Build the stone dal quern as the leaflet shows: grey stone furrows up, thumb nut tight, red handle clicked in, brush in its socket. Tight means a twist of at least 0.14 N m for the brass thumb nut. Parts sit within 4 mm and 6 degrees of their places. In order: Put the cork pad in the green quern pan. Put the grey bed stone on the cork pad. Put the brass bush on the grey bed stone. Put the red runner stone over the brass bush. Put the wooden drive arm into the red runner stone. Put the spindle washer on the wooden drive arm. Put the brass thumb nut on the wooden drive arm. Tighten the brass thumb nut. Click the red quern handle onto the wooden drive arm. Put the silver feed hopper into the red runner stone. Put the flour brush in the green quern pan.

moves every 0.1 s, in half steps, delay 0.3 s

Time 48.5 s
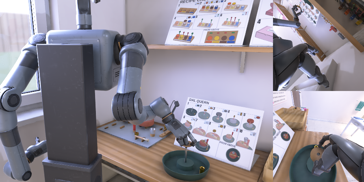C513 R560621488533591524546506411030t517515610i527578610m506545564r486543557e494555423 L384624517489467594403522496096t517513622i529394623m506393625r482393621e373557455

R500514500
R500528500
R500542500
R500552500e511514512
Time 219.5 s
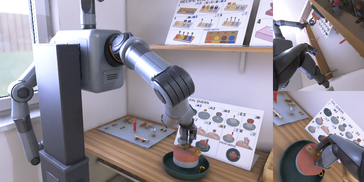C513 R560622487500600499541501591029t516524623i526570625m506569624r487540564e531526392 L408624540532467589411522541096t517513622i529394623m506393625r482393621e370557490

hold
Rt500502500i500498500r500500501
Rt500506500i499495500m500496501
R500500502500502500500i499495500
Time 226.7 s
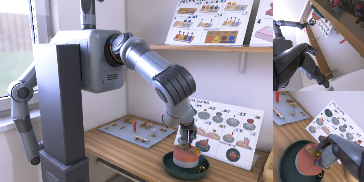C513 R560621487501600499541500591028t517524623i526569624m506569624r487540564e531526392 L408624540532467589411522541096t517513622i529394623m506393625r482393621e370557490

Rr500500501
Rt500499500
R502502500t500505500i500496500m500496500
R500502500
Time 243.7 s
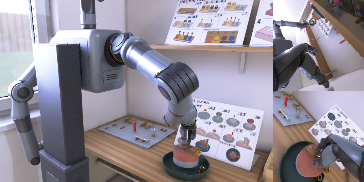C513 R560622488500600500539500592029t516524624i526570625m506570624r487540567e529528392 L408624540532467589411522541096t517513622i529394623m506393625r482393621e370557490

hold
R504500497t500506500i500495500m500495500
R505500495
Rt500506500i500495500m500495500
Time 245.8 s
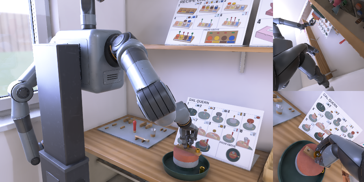C513 R560622488499600500570500571017t512531623i525565624m506563624r487542557e512544392 L408624540532467589411522541096t517513622i529394623m506393625r482393621e370557490

R502500500500528500500
R502500498500528500500t512534485m500484493r500501499
R502500498498530500500
R500500500498528500500t514534484
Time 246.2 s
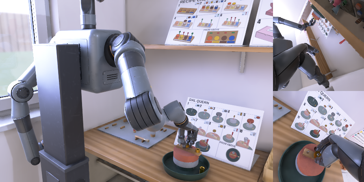C513 R560622488499600501584500555017t512531623i525564624m506564624r487542557e504552395 L408624540532467589411522541096t517513622i529394623m506393625r482393621e370557489

R499500504500516500500i498480493m500489496
hold
hold
hold
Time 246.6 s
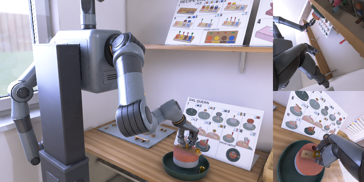C513 R561622487499600500593501537015t514532623i525566625m506560623r486543556e499557399 L408624540533467589411522541096t517513622i529394623m506393625r482393621e370557490

R500500502500500500500t512533485i498478492m500492496
hold
hold
hold
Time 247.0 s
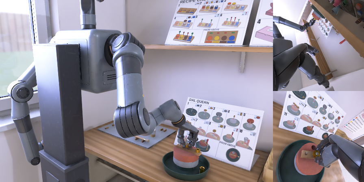C513 R561622487500600500593500536013t515532623i525566625m506558622r486543556e499557399 L408624540533467589411522541096t517513622i529394623m506393625r482393621e370557490

Rt510529488i498481493m500495497
Rt504512497i499492498m500498499
Rt500499500i500501500m500501500
Rt500499500m500501500
R500500502t501499500i500502500m500502500
Rt501499500i500502500m500502500
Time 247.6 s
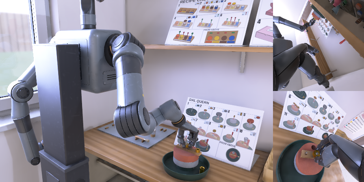C513 R561622487500600500593500537015t515531623i525567625m506558622r486543556e499557399 L408624540532467589411522541096t517513622i529394623m506393625r482393621e370557490

Rt501496500i500504500m500505501
Rt502494500m500509501r500499504
Ri500501499m500510501r500499505
Rt501498500i500498499m500505501r500499505
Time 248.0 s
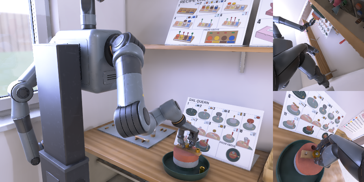C513 R561622487500600500593500536022t515528623i526570625m506561623r486543556e499557399 L408624540532467589411522541096t517513622i529394623m506393625r482393621e370557489

Ri500498500r500499505
Rr500499505
Rr500499504
hold
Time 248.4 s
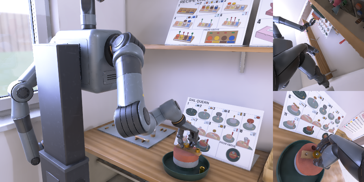C513 R561622487500600500593500536030t516524623i526570624m506570624r487542562e499557399 L408624540532467589411522541096t517513622i529394623m506393625r482393621e370557489

Rr500499501
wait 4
R498500500
hold
hold
E501500
R500500502 E514496
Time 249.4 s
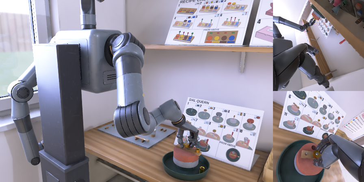C513 R560622487500600500593500536029t516524623i526570625m506569624r487540567e499557399 L408624540532467589411522541096t517513622i529394623m506393625r482393621e370557490

E541488
E575477
E604468
E620463
E617464
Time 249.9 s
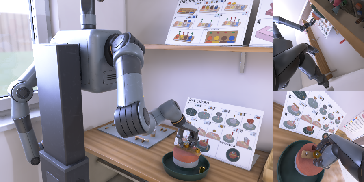C513 R560622487500600500593500536029t516524623i526570625m506569624r487540567e499557399 L408624540532467589411522541096t517513622i529394623m506393625r482393621e370557490

E598470
E564481
hold
hold
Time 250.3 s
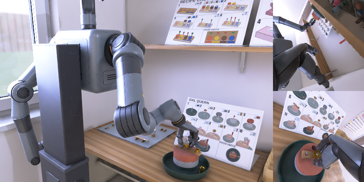C513 R560622487500600500593500536029t516524623i526570625m506569624r487540567e499557399 L408624540532467589411522541096t517513622i529394623m506393625r482393621e370557490

hold
hold
hold
hold
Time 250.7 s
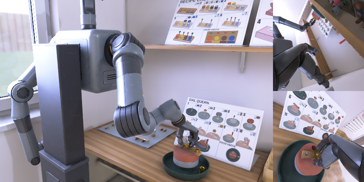C513 R560622487500600500593500536029t516524623i526570625m506569624r487540567e499557399 L408624540532467589411522541096t517513622i529394623m506393625r482393621e370557490

Rt500499501i500501500m500502501
R499498502
R497498505m500501500
hold
R499498502
R498486503
R495472507
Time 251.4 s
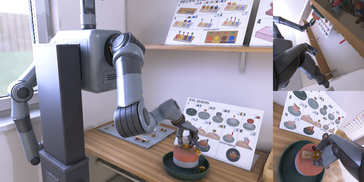C513 R560621488500600500593500536032t516523624i526571625m506571625r487540567e499558399 L408624540532467589411522541096t517513622i529394623m506393625r482393621e370557490

R487466518500498500500
R480466532500494500500
R466476552501484498500
R454488570499474497500
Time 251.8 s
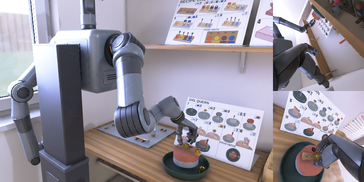C513 R559616490500600500593500537032t516523624i526571625m506571624r487540567e499558399 L408624540532467589411522541096t517513622i529394623m506393625r482393621e370557490

R446496584499470497500e537528535
R443498589498468499500
R441498588498468499500
R441496588501468498500
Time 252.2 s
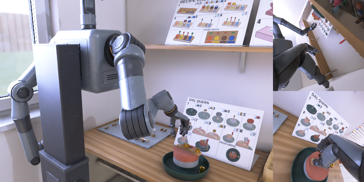C513 R549613504502600500586499552032t516523624i526571625m506571624r487540567e504562405 L408624540532467589411522541096t517513622i529394623m506393625r482393621e370557490

R440496590501468498500
R440496590499468497500
R440496590498468499500e531528571
R442496591500468500500e531524575
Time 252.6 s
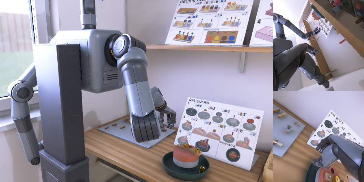C513 R537612524504600500570498571032t516523624i526571625m506571624r487540567e511570417 L408624540532467589411522541096t517513622i529394623m506393625r482393621e370557489

R443496589500468500500
R441496588501468498500
R440496590501468498500
R440496590501468498500
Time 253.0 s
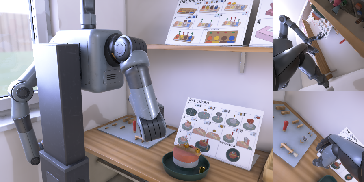C513 R524611544505600500551498586032t516523624i526571625m506571624r487540567e517576434 L408624540532467589411522541096t517513622i529394623m506393625r482393621e370557490

R440496590501468498500
R441496588500468500500
R444496588500468500500
R446496584501470498500e511488586
